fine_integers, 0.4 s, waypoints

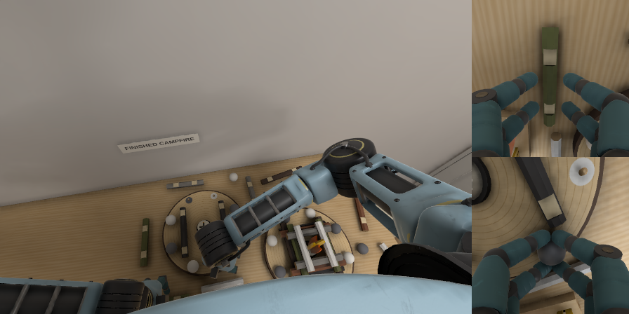R 218 7 800, 1 0 -100, -43 -90 0, 0, tips 19 -7 130, 19 9 130, -19 9 130, -19 -6 130. L 151 180 804, 0 0 -100, 100 -4 0, 26, tips 18 21 131, 19 -21 131, -19 -21 131, -19 21 131. Base. Camera 121 -12 1463, 54 -11 -84, -19 -98 0
21752,691,79987,30621,-6869,99,22,1886,-735,12961,1857,907,12972,-1857,887,12978,-1857,-566,12978,15069,17996,80437,-22626,-21775,24,2557,1824,2083,13120,1857,-2094,13123,-1857,-2053,13107,-1857,2093,13100,0,0,0

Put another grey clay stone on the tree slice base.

21747,716,79753,30637,-6864,116,0,1886,-935,12961,1857,707,12822,-1857,737,12828,-1857,-366,12828,15072,17985,80438,-22619,-21769,11,2528,1819,2064,13115,1857,-2155,13082,-1857,-2068,13058,-1857,2139,13096,-20,-13,1
